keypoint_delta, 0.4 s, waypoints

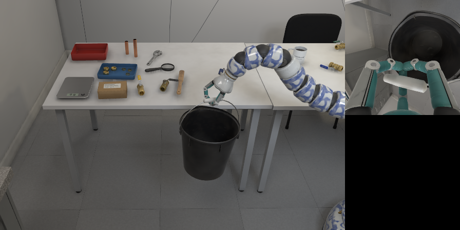R 169 820 1238, -49 87 4, 78 46 -43, 0, tips 0 -6 133, 6 5 133, -7 5 133. Camera 1709, 0 58 81, 100 -1 0

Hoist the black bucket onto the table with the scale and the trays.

R500456500500500500500499500t500503498i497498497m503498497
